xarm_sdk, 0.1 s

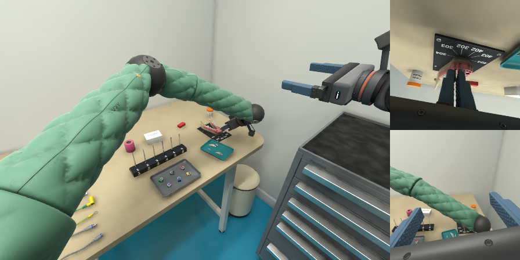R 650 -165 1234, 71 70 -7, 70 -68 23, 110. L 964 22 854, 40 61 -69, -81 58 4, 5. Camera 150 13 1365, 82 17 -55, 20 -98 -1
right.set_servo_cartesian([650.0, -164.8, 1234.2, 107.6, -76.3, 117.7])
right.set_gripper_position(850)
left.set_servo_cartesian([964.1, 22.5, 854.0, 176.4, 46.5, -128.3])
left.set_gripper_position(40)

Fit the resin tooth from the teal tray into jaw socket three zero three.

right.set_servo_cartesian([650.0, -164.7, 1234.3, 107.5, -76.3, 117.8])
left.set_servo_cartesian([963.7, 22.8, 850.1, 176.5, 46.5, -128.4])
left.set_gripper_position(51)
